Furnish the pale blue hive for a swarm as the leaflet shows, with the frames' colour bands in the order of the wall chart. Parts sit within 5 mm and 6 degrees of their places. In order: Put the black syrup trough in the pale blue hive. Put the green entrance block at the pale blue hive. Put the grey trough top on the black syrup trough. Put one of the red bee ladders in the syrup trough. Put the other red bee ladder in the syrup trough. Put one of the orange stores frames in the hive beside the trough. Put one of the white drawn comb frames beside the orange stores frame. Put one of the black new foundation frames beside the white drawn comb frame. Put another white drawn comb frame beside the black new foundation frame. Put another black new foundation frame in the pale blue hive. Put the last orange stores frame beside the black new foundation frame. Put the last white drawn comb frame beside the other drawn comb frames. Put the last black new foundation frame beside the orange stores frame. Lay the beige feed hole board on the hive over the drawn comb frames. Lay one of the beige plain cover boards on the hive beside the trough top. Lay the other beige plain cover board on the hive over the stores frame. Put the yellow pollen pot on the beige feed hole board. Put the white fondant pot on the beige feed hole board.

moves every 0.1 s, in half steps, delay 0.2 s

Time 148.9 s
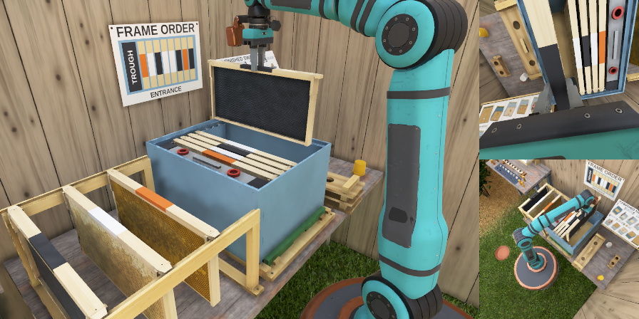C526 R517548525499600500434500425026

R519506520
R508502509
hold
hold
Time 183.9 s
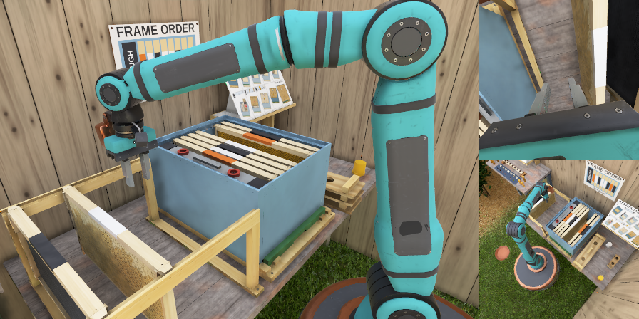C526 R431599414500600501434501425036

R440528419
R463528448
R479524472
R491516488
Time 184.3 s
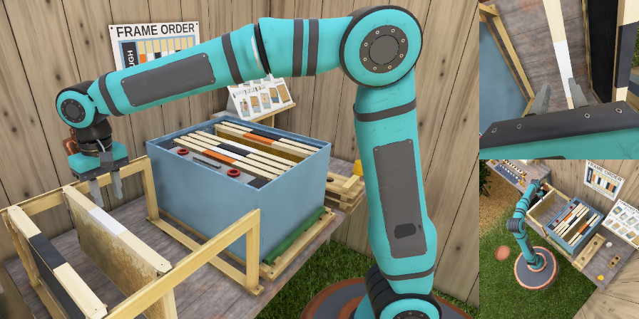C526 R421603400500600501434501425036

hold
hold
hold
R504498500
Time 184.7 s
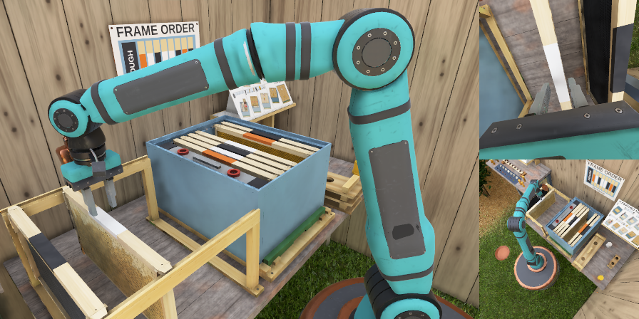C526 R419605398500600500434500425036

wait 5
R502496504
hold
hold
hold
hold
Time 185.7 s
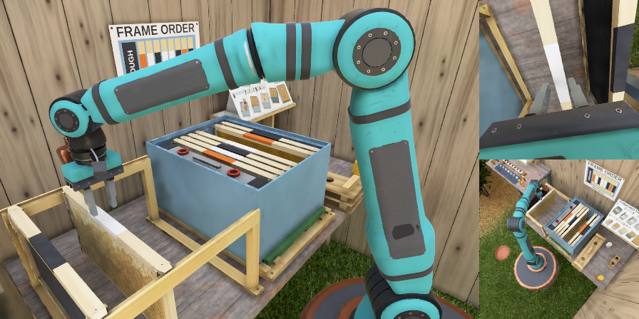C526 R419605399500600500434500425036

R504516500
R504532500
R504544500
R504544500
R502536501
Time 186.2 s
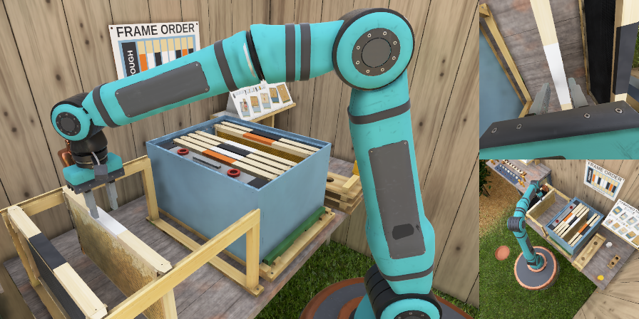C526 R420609399500600500434500425036

R502530501
R502520501
hold
hold
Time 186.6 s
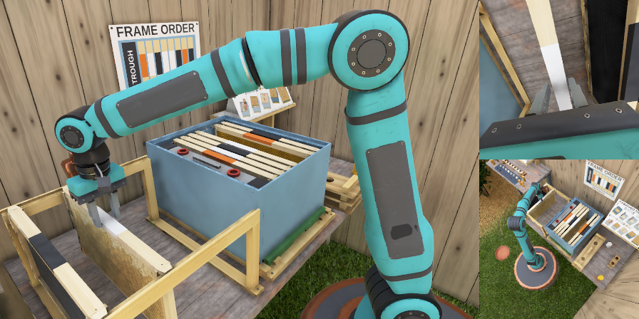C526 R420615399500600500434500425036

R503498499500500500480
hold
hold
hold
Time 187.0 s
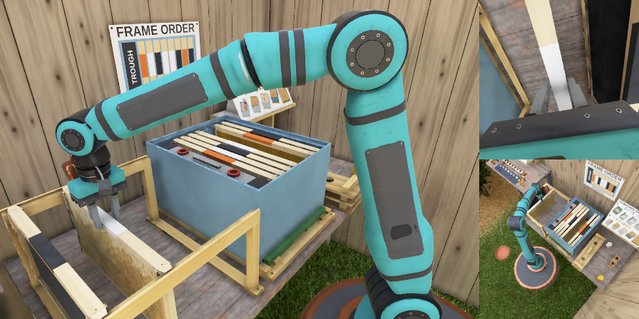C526 R420615399500600500434500425026

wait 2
R502468501
R502436501
R502392501
R503356502
R503338499
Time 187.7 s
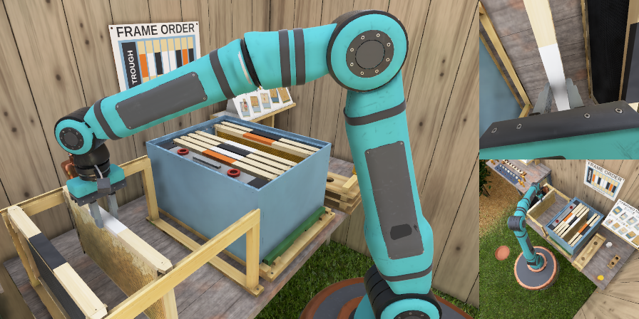C526 R419611399501600500434501425027

R503332499
R503332499
R502334501
R504334505
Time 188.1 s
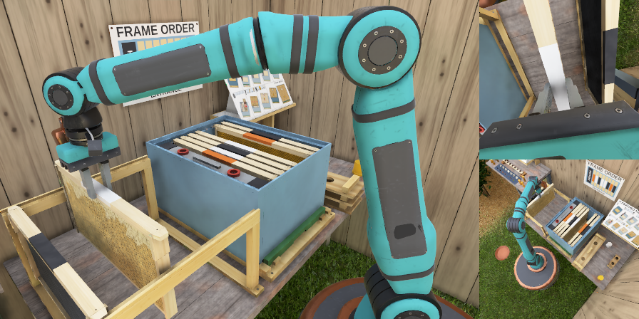C526 R420588399501600500434501425027

R508340509
R528358532
R551378559
R575410590
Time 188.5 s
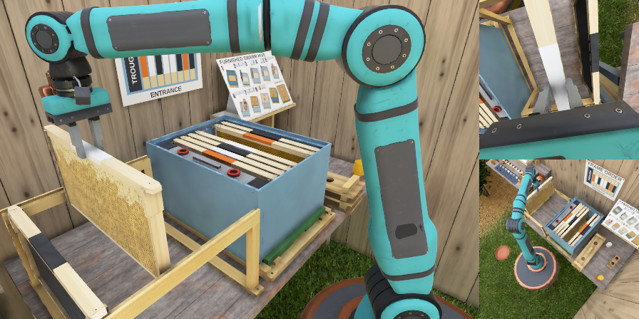C526 R420564399501600500434501425027

R589434609
R597458620
R598470626
R600478627
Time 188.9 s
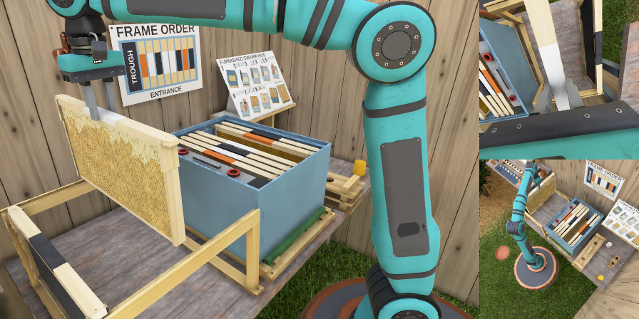C526 R430550412500600500434500425027

R599480629
R599482629
R599484629
R601486630500502500500
